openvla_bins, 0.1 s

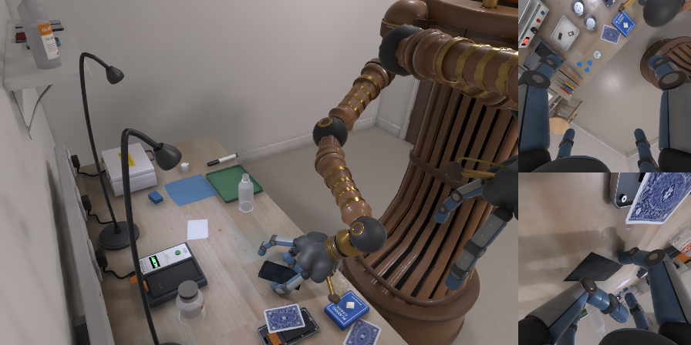R 62 268 1000, -65 45 61, -66 -73 -18, 21, tips 0 34 122, 50 -3 179, 0 75 179, -50 -3 180. L 393 134 600, -1 83 56, -49 -49 72, 195, tips 0 110 179, 110 0 179, 0 -110 179, -110 0 179. Camera 1552, 1 -83 -56

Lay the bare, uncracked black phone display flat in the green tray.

128 128 128 128 128 128 28 128 128 128 123 131 128 128 128 128 133 129 128 128 128 128 128 128 128 255 128 128 128 128 128 128 128 128 128 128 128 128
